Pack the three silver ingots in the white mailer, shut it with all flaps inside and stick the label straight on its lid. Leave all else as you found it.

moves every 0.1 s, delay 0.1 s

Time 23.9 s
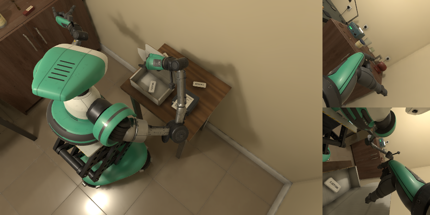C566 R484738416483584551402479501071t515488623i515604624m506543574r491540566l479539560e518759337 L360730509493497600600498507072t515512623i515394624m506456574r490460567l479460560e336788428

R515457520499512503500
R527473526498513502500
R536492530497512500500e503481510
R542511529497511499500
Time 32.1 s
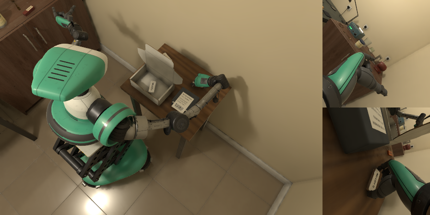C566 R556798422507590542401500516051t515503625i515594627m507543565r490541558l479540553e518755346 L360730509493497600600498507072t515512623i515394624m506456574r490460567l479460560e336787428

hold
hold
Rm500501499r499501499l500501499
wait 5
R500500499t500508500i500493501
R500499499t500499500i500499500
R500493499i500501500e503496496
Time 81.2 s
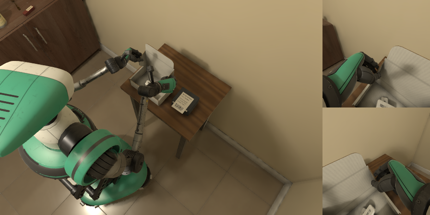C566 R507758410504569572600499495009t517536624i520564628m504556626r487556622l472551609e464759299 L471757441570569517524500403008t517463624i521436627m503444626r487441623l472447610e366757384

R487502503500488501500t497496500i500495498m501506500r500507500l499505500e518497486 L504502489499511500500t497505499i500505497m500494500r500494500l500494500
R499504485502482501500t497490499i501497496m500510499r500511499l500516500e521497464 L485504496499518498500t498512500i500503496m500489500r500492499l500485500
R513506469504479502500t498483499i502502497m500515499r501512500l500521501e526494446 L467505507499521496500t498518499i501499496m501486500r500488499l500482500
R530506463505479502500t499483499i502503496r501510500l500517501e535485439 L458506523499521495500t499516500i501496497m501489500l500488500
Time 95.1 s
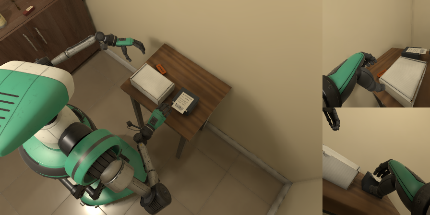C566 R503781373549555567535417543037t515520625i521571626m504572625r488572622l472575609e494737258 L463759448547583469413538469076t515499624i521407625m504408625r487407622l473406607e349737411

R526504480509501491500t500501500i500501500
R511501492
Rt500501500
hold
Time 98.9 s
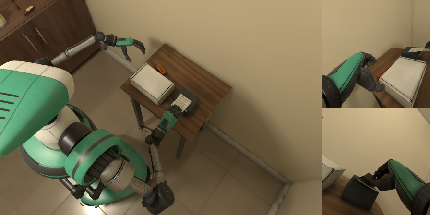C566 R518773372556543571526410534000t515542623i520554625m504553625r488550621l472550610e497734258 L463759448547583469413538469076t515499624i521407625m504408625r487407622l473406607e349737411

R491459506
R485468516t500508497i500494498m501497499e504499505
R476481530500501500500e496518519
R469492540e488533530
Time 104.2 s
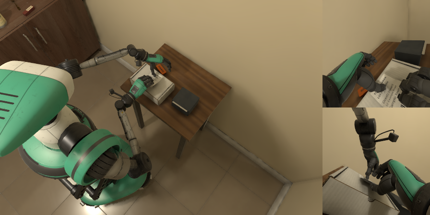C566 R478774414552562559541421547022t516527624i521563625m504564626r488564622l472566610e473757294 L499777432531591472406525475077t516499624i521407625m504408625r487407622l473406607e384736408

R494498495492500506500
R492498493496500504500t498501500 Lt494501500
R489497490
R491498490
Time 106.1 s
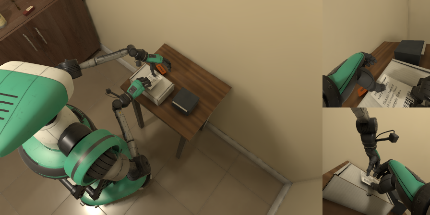C566 R474774409547571553546429554019t515530625i521563625m504564626r488564622l472566610e472758292 L499777431531591472406525475077t515499624i521407625m504408625r487407622l473406607e384736408

R516486466500498500500e522490465 L489493489
R524485467500496500500e530483463 L486496482t502500500
R531486468500494500500e534476460 L488506486t505501500
R534485469501493500500e534469459 L495512493t505501500
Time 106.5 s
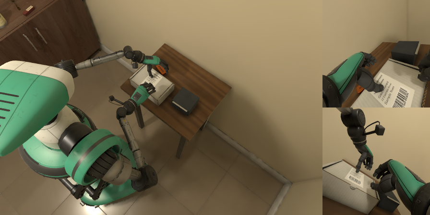C566 R481768396545571554544430555019t515530625i521563625m504564626r488564622l472566610e480754279 L495775427532591473406525475076t510498624i521407625m504408625r487407622l473406607e378738409

R537485470501493500500e534463459 L499511498t503500500
R538485471500493501500e532457461
R539486471500493501500e529452462 L500506499t501500501
R536486473500494500500e524450467 L500506499t501500501
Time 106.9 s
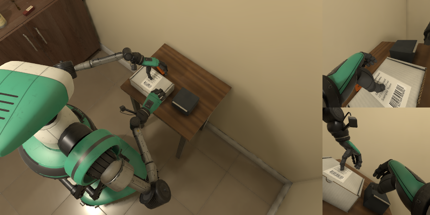C566 R495762384539571559539429559019t515530625i521563625m504564626r488564622l472566610e494739263 L494777426532591473406525475076t514498624i521407625m504408625r487407622l473406607e376739408

R523492482500496500500
L499505498t501501500
L498499496
R500500501 L494494493t502502500
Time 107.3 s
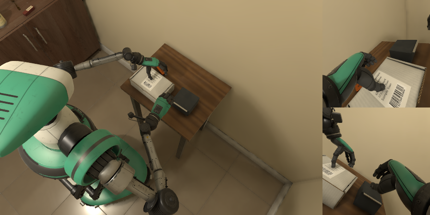C566 R503759378535571561536429561019t515530625i521563625m504564626r488564622l472566610e500725253 L494777426531591473406525476075t514497625i521407625m504408625r487407622l473406607e376739408

L488493485
L482497480t500501500m500499500
L486506483t499500500
L493512492
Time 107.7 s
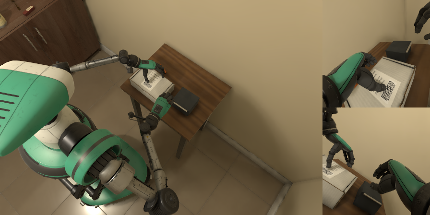C566 R503759378536571561536429561019t515530625i521563625m504564626r488564622l472566610e500725253 L489776419532591473406526475077t516500625i521407625m504408625r487407622l473406607e370741408

L499511498
hold
hold
hold
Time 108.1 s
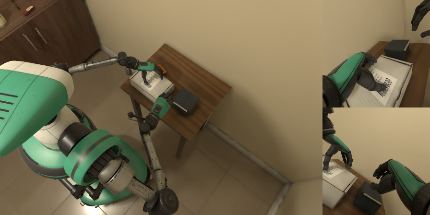C566 R503759378536571561536429561019t515530625i521563625m504564626r488564622l472566610e500725253 L488777419532591472406525475077t516499625i521407625m504407625r487407622l473406607e368742407

hold
Lt498499500
R501500500
Lt497500499
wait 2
Lt497499500
hold
R501499498t500495500i500506501m500505500r500505500l500505500 L499497500
R502496495t500489500i500511501m500511500r500510500l500510500 L499484501500500500500t497499501
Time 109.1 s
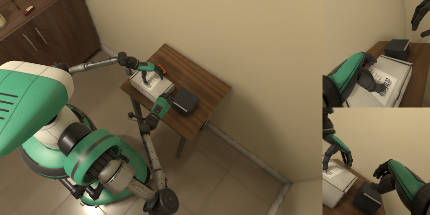C566 R503759378536571561536429561019t515530625i521564625m504564626r488565622l472567610e500725253 L488778418531591472406525476077t516499624i521407625m504407625r487407622l473406607e368742407

R502494493t500485500i500515500m500514500r500514500l500514500 L494472506t498504501i500496500m500496500r500496500l500496498
R502493492t500483500i500516500m500516500r500515500l500517500 L486469513t501510500i500490500m500490500r500491500l499492496
R502494491t500483500i500517500m500517500r500517500l501516498 L477474519t502512499i500490500m500488500r500488500l499490495
R502494491t500482500i500517500m500517500r500517500l501514496 L472475524i500494499r500491500
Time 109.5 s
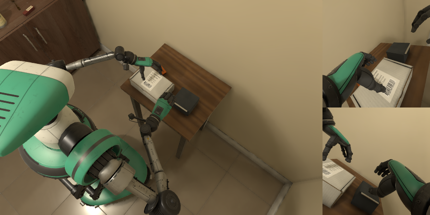C566 R504757375536571561536429561056t515511625i521583626m504582626r487582622l472587610e501722251 L484768422531591472406525475092t514506624i521399625m504400626r487400622l473402606e365740410

R502494492t500483499i500517499m500517499r500517500l500512495 L469477527t501504499i500497499e475486513
R503493492t500485498i500512499m500515499r500515499l500509496 L468477528
R503493491i500508498r500510499l499508496 L468477528
R502494491 L468477527
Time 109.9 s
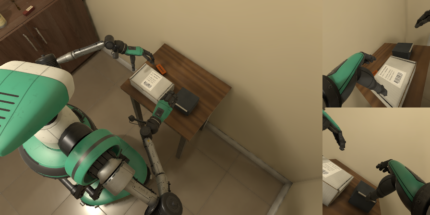C566 R505754372536571561536429561096t515490624i521603625m504604625r487604622l472601604e503716249 L471759433532591473406525475096t515512623i521395625m504394625r487393622l472395602e355734415

R501496493 L475483522
R501497497 L487491512
hold
L500500500
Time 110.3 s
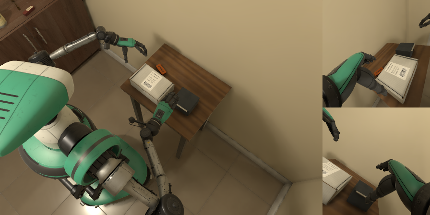C566 R505753369536571561536429561096t515488623i521601626m504606625r487607621l472604602e504711247 L463753440532591472406525475096t515512623i521395625m504394625r487393622l472395602e349730417

hold
hold
hold
hold
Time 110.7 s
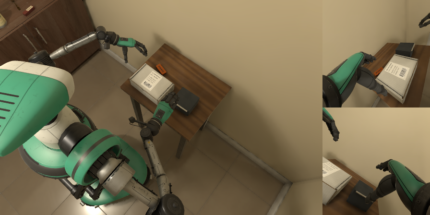C566 R506753370536571561536429561096t515488623i521601626m504606625r487607621l472604602e504711247 L463753440531591472406525475096t515512623i521395625m504394625r487393622l472395602e349730417

hold
hold
hold
hold
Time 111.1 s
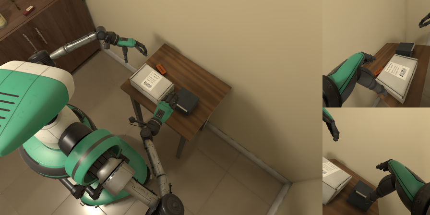C566 R506753370536571561536429561096t515488623i521601626m504606625r487607621l472604602e504711247 L463753440531591472406525475096t515512623i521395625m504394625r487393622l472395602e349730417

done
